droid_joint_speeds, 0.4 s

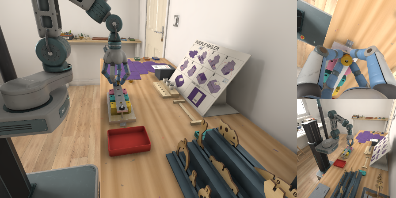R joints -59 59 -7 136 0 51 19, 396 142 881, 0 0 -100, 94 -33 0, 31, tips 0 -25 157, 25 0 158, 0 25 157, -25 0 157. Torso joints 520. Base. Camera 357 -639 1186, 23 86 -46, 97 -23 5

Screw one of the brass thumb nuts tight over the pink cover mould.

[0.15, -0.22, -0.07, 0.07, 0.02, 0.00, -2.11, 0.79, 0.000, 0.000, 0.000, 0.008, 0.000, 0.001, 0.000, 0.006, 0.001, 0.000, 0.000, 0.000, 0.000, 0.000, 0.000, 0.000]
